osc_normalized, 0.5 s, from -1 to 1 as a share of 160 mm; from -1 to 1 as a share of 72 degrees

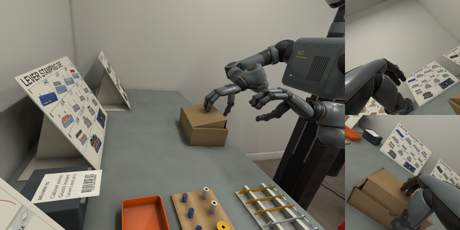R 557 39 111, 19 -1 -98, 98 -6 19, 71, tips 17 5 124, 28 94 124, 6 92 124, -16 89 121. L 544 263 205, 80 -22 -55, -56 3 -83, 43, tips 16 -17 124, 26 -76 124, 6 -76 124, -15 -77 121. Base. Camera 921 711 369, -22 -90 -38, -98 19 11

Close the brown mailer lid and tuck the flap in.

[-0.028, 0.003, -0.123, 0.005, 0.060, 0.001, -0.39, 0.000, 0.000, 0.000, 0.000, -0.026, 0.004, 0.000, -0.019, -0.002, 0.000, 0.000, 0.000, 0.000, 0.000, 0.000, 0.000, 0.000, 0.000, 0.11, 0.000, 0.000, 0.000, 0.000, 0.000, 0.000, 0.000, 0.000, 0.000, 0.000, 0.000, 0.000, 0.000, 0.000, 0.000]
